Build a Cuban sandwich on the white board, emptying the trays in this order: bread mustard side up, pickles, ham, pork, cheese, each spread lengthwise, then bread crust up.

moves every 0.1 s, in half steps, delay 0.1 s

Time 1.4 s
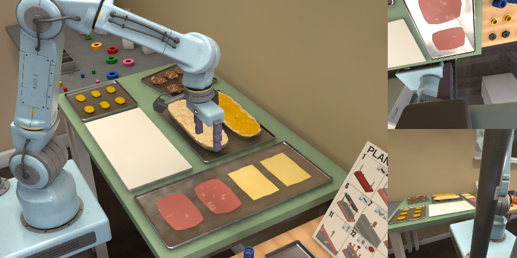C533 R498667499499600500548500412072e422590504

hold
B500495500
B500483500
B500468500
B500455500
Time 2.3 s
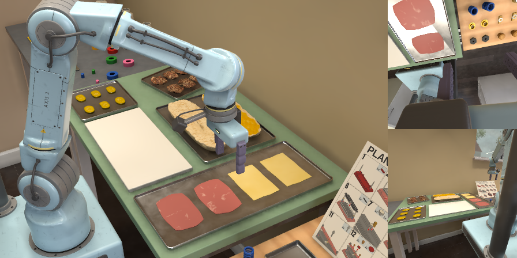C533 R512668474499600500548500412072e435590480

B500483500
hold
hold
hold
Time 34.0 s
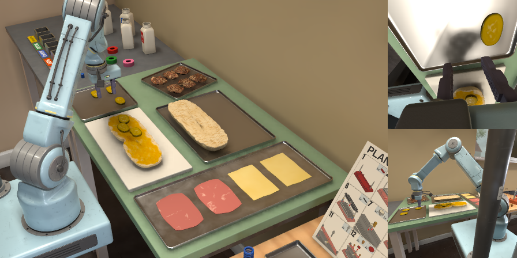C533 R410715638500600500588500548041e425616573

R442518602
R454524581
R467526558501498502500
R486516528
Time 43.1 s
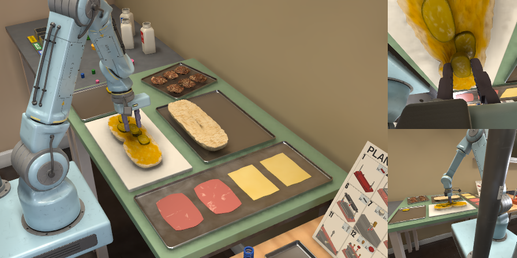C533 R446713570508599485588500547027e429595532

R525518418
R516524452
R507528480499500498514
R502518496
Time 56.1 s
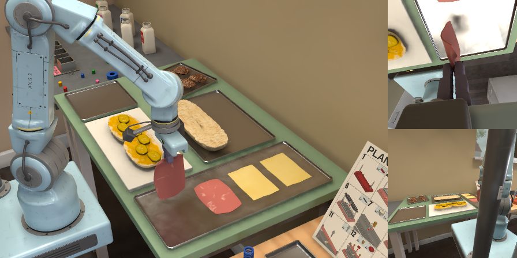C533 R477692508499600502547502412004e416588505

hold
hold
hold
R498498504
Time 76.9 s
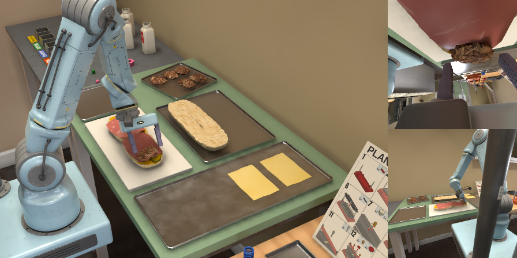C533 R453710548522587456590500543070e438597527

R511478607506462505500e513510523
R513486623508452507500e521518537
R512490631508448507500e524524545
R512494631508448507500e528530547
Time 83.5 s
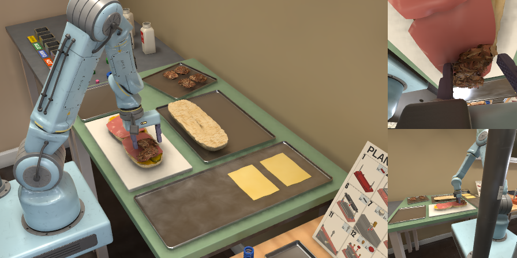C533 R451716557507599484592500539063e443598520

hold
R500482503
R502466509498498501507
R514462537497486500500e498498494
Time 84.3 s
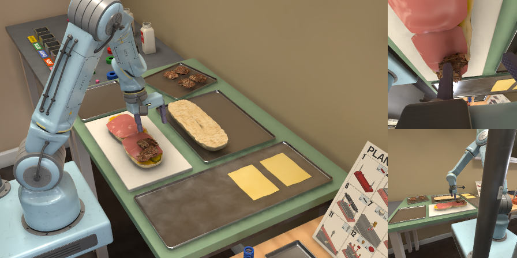C533 R457707574512598484579500562070e448602526

R548494622496444495500
R548498622496442495500
R549500624498442494500
R548502622498444494500
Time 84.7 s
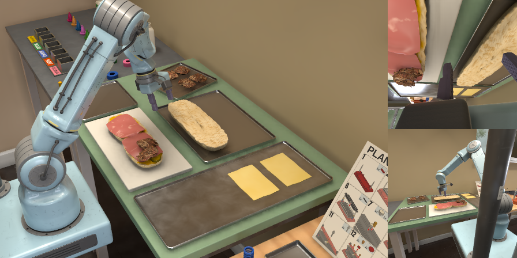C533 R467706601521597488546501589070e456612541

R548504622500442493500
R547508625501442494500e525562569
R548510622501442494500e523566566
R549512621502442493500e515570566
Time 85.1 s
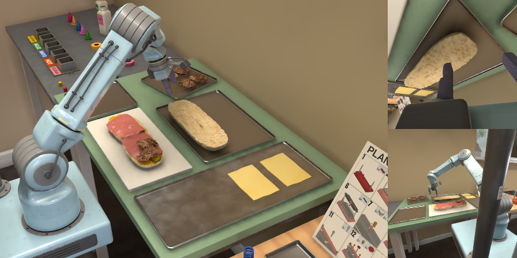C533 R477707628528596498505500600070e461625557

R549516624502442493500e511576570
R548524619502444493500e508582570
R546534613504446492500e505588566
R537542588504458495500
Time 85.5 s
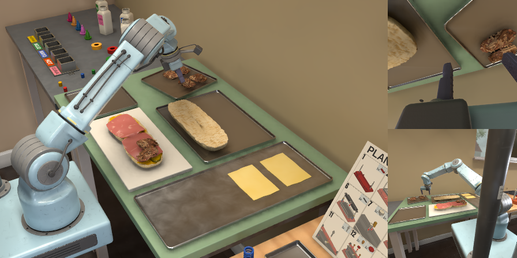C533 R486712654530595511464501593070e462643572

R522540556503472498500
R513524527503486498500
hold
R503500500
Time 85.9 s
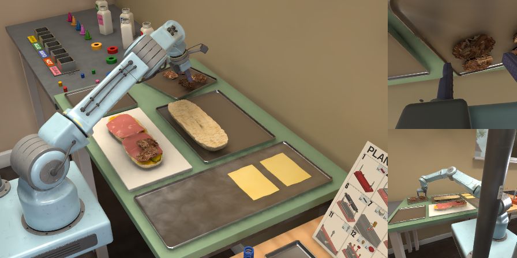C533 R491718664529594517448500585070e462652577

hold
hold
hold
R502518503
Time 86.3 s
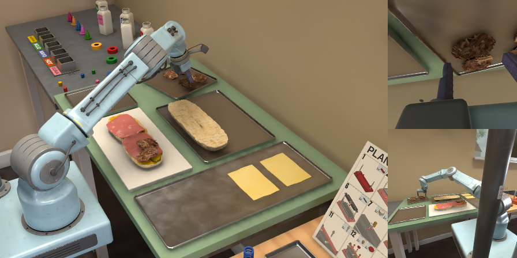C533 R491718664529594518448500585070e462652577

R508534507
R506538505
R502530503
R498516501
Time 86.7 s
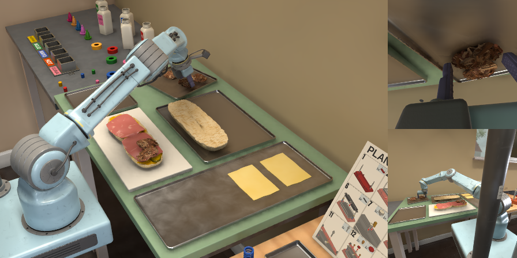C533 R492725665529594518448500585070e463656579

hold
hold
R500500500500500500466
hold
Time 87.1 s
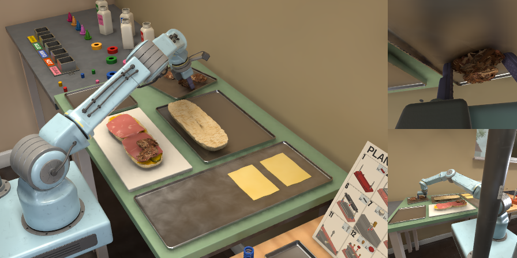C533 R492726665529594518448500585070e463656579

hold
hold
hold
hold
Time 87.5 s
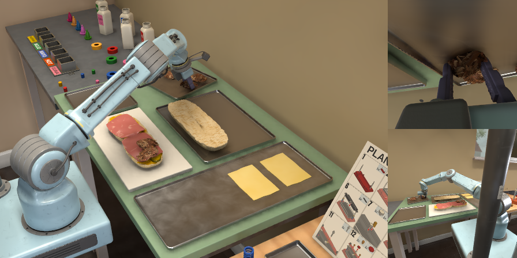C533 R492726665529594518448500585037e463657579

hold
hold
R502482499
R498464494500502500500
R487450473500514500500
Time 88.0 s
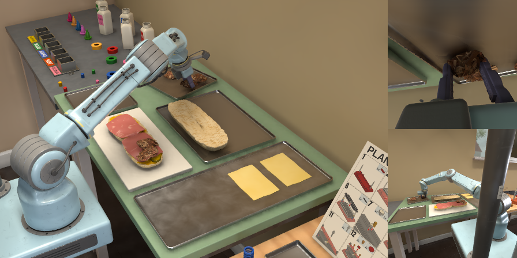C533 R492722665529594518449500586037e462654578

R474446449500530500500
R462450421500544500500e495416451
R451460399498554501500e492412440
R447470387498560501500e485414441
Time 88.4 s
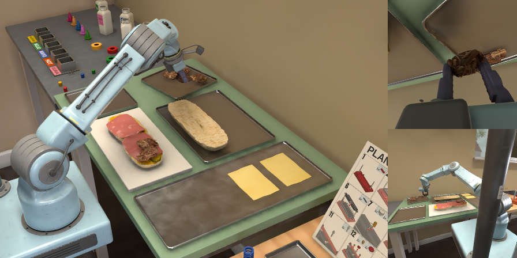C533 R484712649533594509476500597036e461637568

R443478385498562501500e479420443
R443484385498560501500e476430445
R445488386498560501500e477438447
R444492384498560501500e476442448
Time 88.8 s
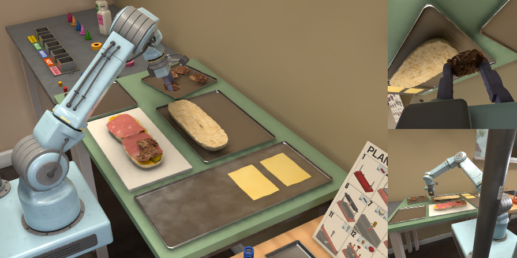C533 R473708624533594493521500598036e456621556

R443494385498560501500e476446448
R441496387498560501500e477452450
R443498385498560501500e476456448
R443502385498560501500e474458447
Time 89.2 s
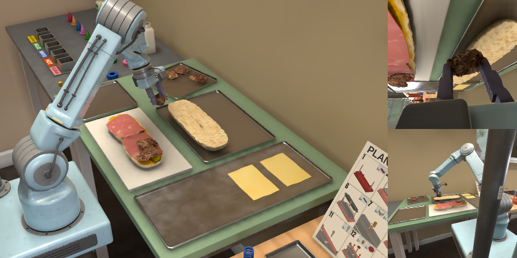C533 R461707599527594480561500579036e451610544

R444506387498560501500e473462448
R443510385498560501500e471464449
R445514391500554500500e474468452
R455520411500538500500e482478466
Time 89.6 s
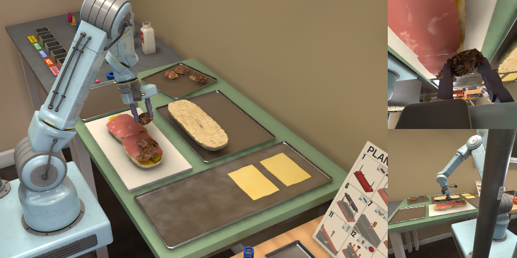C533 R449709575517594470588499547036e445602533

R470526437500520503500
R484532469
R494530489500502500526
R493520498
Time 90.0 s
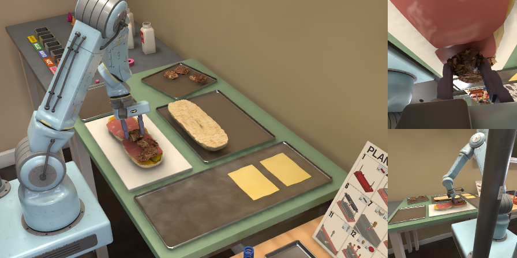C533 R445715566513594469592500539036e446602533

R489506496
R486500495
R488500497
R493500498
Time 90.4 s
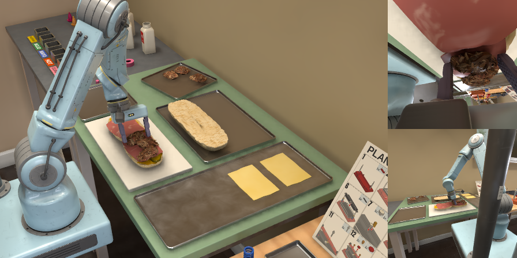C533 R442716565514594469592500539062e445602533

hold
hold
hold
R500482503
R502466509500496500507
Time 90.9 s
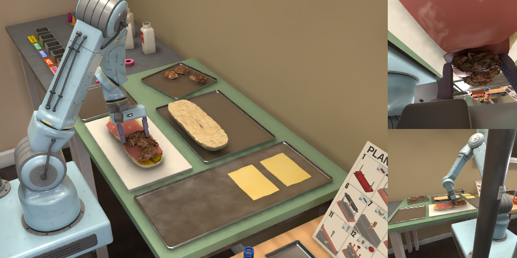C533 R442716565513594469592500539062e444601532

R511464534500486500500
R521470567498472501500
R528478597497458500500
R532484611499448498500
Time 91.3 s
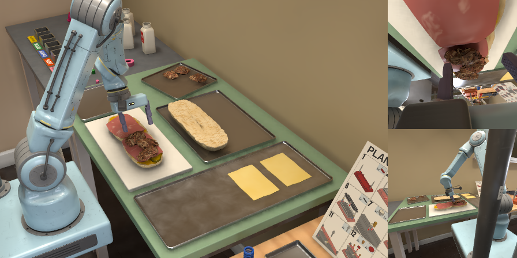C533 R445708575518594470585500552069e443602536

R535490619499444498500
R537494620498444497500
R538496622498444497500e523544563
R537498620500444497500
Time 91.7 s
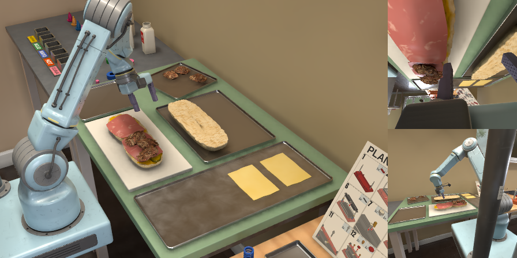C533 R452706601530593479557501582069e448610549

R538502622500442497500
R538502622500442497500
R538504622500442497500
R539506621502442496500
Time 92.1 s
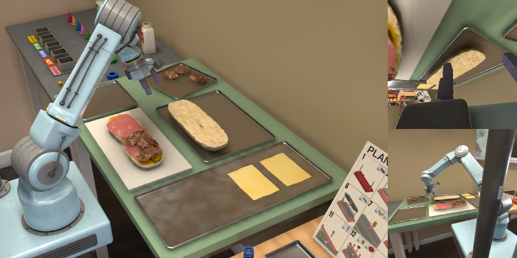C533 R460706627537593492519501598069e450620562

R538510622502442496500
R538512622502442496500e514568555
R537514620502442496500e516574553
R538518622503442498500
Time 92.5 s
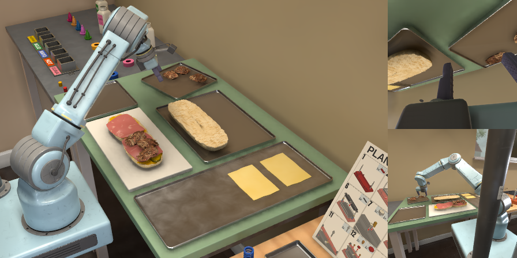C533 R467708653539592509476501597069e452635574

R536526616503444498500
R534532607503448498500
R527536585503460498500
R518538557503474498500
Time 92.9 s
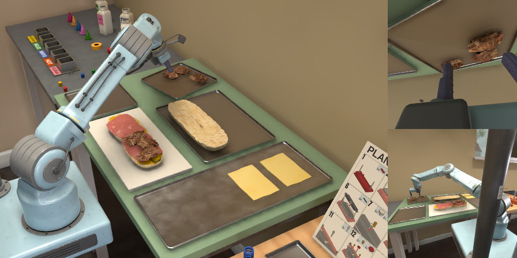C533 R474714677533591524441500581069e451653586

R510526530502486499500
hold
R501500502
hold
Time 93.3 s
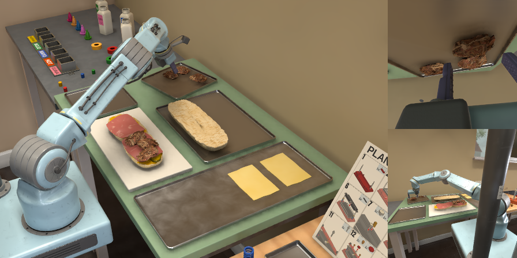C533 R476718683532591527434500575069e451658589

R500504500
R504516505
R507532510
R507538510
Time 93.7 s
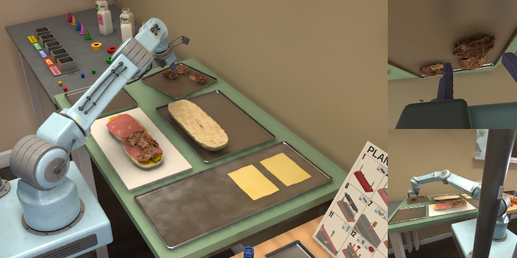C533 R477721683532591527434500575069e450661590

R504530505
R501516502
R500506500
hold
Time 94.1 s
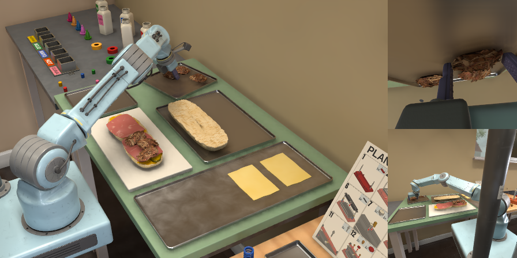C533 R477726684532591527434500575069e450664591

R502500499502500499466
hold
hold
hold
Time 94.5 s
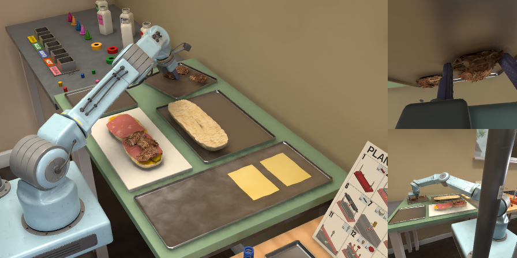C533 R477726684532590528434500575054e451664590

hold
hold
hold
hold
R499482498
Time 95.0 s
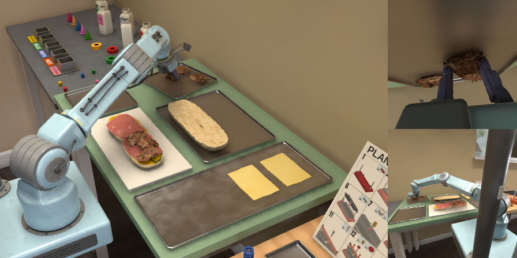C533 R477726684532590528434500575036e451664590

R498464494500502500500
R490448470500516500500e507450480
R480446445498532501500
R472450418501544502500
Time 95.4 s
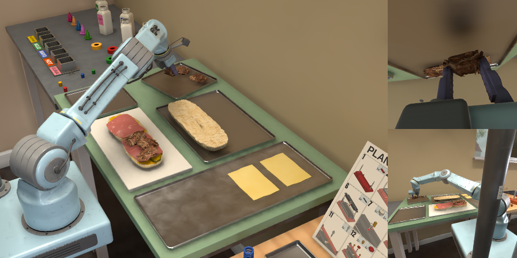C533 R475717678535591524443500582036e452653586

R466462400500554500500
R464472387498558501500
R460478382498562501500e491420449
R461484376498564501500e491430449
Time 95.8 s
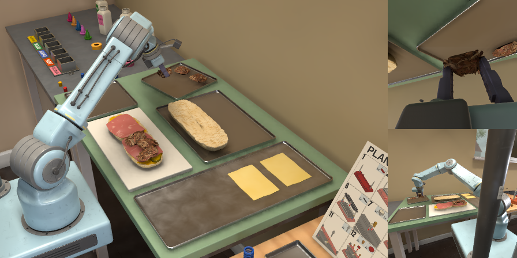C533 R468710655542591508482499598036e451634574

R459488378498562501500e488436451
R459492378498562501500e488442451
R459494378498564501500e488448451
R458496376498564501500e490452450
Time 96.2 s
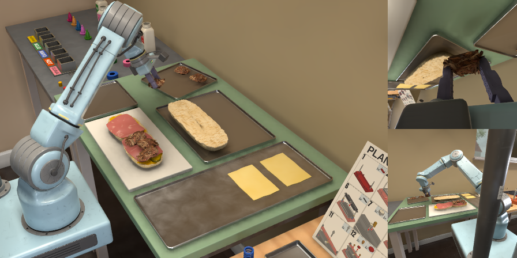C533 R460708628541591489527499596036e449621563

R458498376498564501500e491456449
R458500376498564501500e493460448
R458504379498562501500e496464448
R458508379498562501500
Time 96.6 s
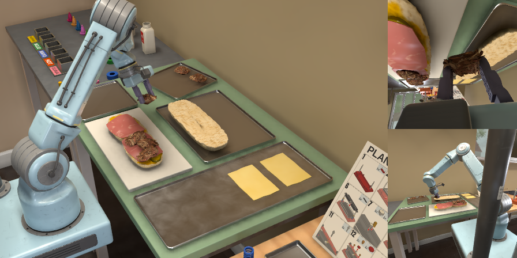C533 R451707601532591472567499574036e447611552

R461512379498560501500
R466520400498544501500
R473526425500524503500
R484530459500510503500
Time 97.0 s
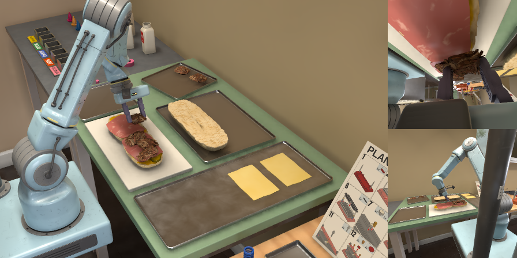C533 R444711580521591463587500548036e446606543

R493530485500504500527
R495522496
R492510496
R488502494
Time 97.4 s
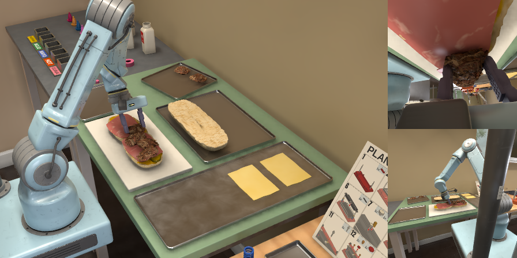C533 R443716577520591463588500547055e447608544

R488500494
R492498496
hold
hold
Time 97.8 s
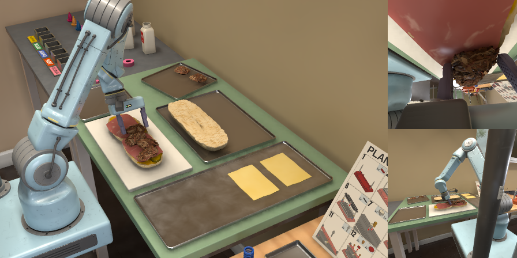C533 R441716576520591463588500547063e446607544

R501484502
R504466509498498501507
R521462534500486500500
R541468567499470498500e504508512
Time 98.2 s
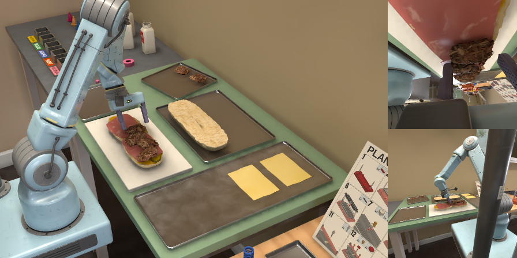C533 R443710579521591464586500551070e444605542

R558478592499458498500
R567486605497450500500
R569490611498446497500
R571494612499444496500
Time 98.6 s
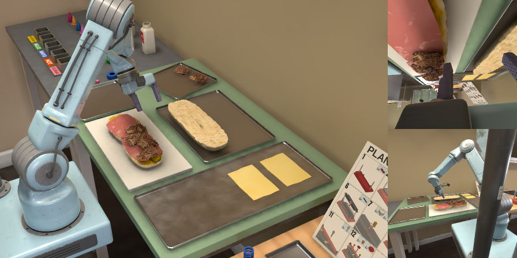C533 R456706601534590472563501577070e447611551

R571498612500444497500
R572500611500446497500e524546545
R573504613499446496500e524552545
R571506612499444496500e522554546
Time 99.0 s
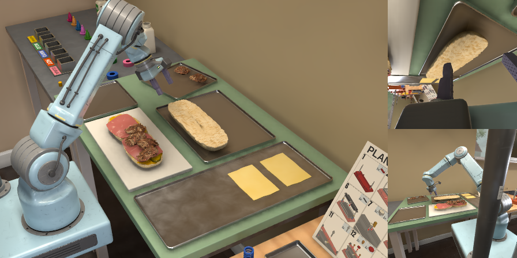C533 R471706625544589487528501596070e452621561

R571508612502444496500e523556543
R572510614502444496500e524562542
R572516611502446496500e524572542
R571518612502444496500
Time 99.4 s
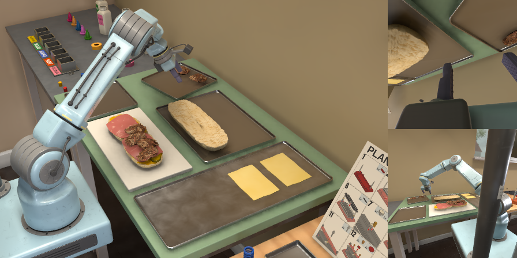C533 R486708649547588505488501599070e456635570

R567524607503446498500
R562530598503450498500
R549538578503460498500
R534542555503472498500
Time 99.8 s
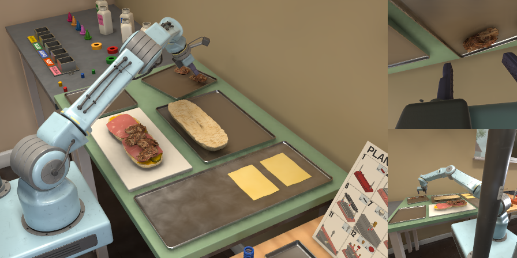C533 R499715670544587522454500589070e459653580

R517530532503484498500
R507514512502494499500
hold
hold
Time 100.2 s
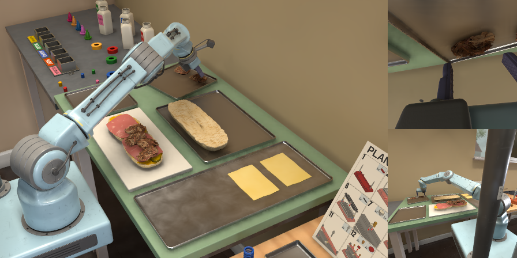C533 R501718674543587526448500585070e459659583

R506518505
R512532509
R509540508
R502530503
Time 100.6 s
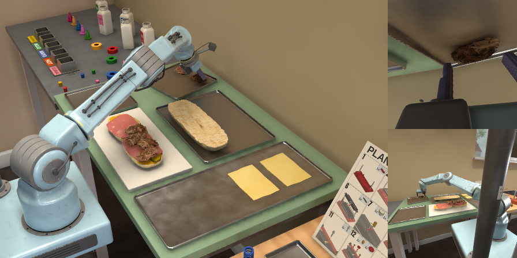C533 R503724675542587526448500585070e459664585

R501516502
hold
hold
R499500498500500500465
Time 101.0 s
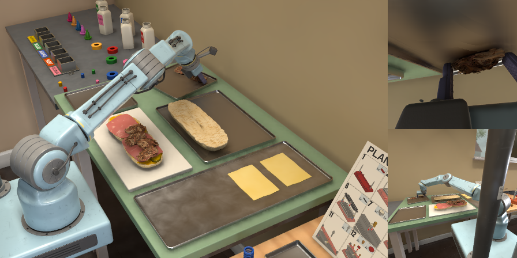C533 R503726675543587526448500585070e459666585

hold
R500500500
hold
hold
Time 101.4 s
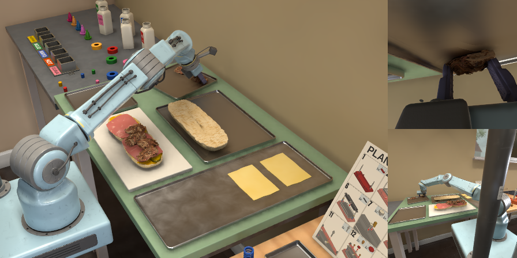C533 R503726675543587526448500585036e459665585

hold
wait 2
R500482500
R496462495500502500500
R481446475500516500500e501446482
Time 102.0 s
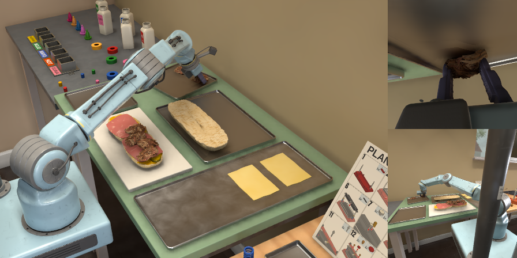C533 R503724675543587526448500585036e459663585

R461444452500530500500e499420468
R441450429500544500500e489404463
R430462412498552501500
R425472401498558501500
